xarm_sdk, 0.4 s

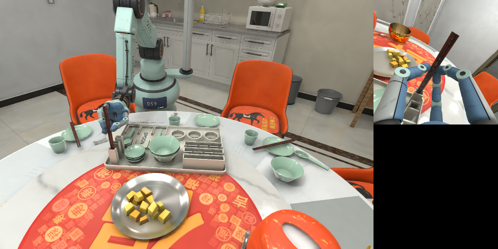R 615 -144 196, 99 -13 -2, -13 -99 -2, 9, tips 0 -21 147, 8 5 144, -6 6 145. Base. Camera 1200 28 569, -83 12 -54, 13 99 2
arm.set_servo_cartesian([614.7, -143.6, 195.9, -131.6, -88.3, -55.7])
arm.set_gripper_position(56)
arm.move_thumb(0.0, -20.5, 147.1)
arm.move_index(7.5, 5.4, 143.7)
arm.move_middle(-5.8, 5.7, 144.6)
base.move(0.0, 0.0, 0.0)

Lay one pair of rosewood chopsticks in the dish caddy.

arm.set_servo_cartesian([577.8, -138.9, 205.8, -163.7, -86.0, -24.0])
arm.set_gripper_position(269)
arm.move_thumb(0.0, -34.7, 146.1)
arm.move_index(24.4, 14.5, 145.5)
arm.move_middle(-25.5, 16.1, 145.5)
base.move(-0.1, -0.1, 0.0)
